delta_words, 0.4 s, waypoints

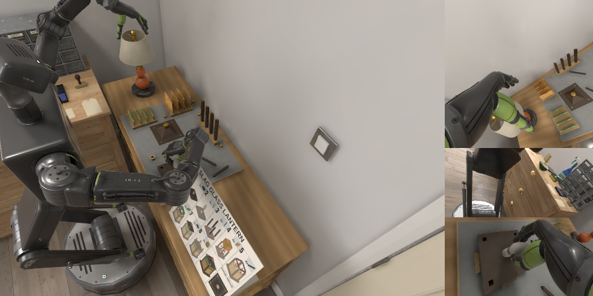R -132 1023 705, 1 100 -3, -98 1 20, 25, tips 14 24 124, 24 63 125, 6 65 125, -10 42 56, -22 42 51. L -333 631 1091, 0 100 0, -87 0 -50, 96, tips 15 12 123, 21 -106 124, 4 -106 125, -13 -107 122, -28 -104 102. Base. Camera 1130, 6 78 62, 100 -8 0

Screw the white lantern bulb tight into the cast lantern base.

R down 1 cw 1 close 1t500499500i500501500m500501500r500500500l501499500 L right 0 B500500500
